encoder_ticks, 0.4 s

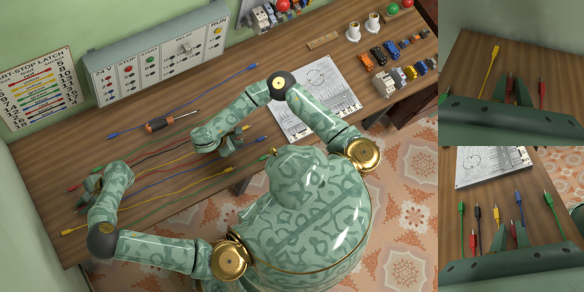R joints 99 0 -117 89 -134 133 -39, 406 -97 823, -13 -66 -74, -98 19 0, 20. L joints 115 49 -139 101 -150 97 -68, 509 457 829, 13 66 -74, 98 -19 0, 21. Torso joints 255. Base. Camera 17 493 2606, 21 -27 -94, -60 -79 10
3176,2048,720,3058,528,3563,1604,20,3359,2605,469,3200,340,3153,1270,21,255,0,0,2048

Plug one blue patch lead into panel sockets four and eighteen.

3263,2116,723,3166,554,3577,1576,20,3357,2471,524,3131,421,3222,1254,21,255,0,0,2048
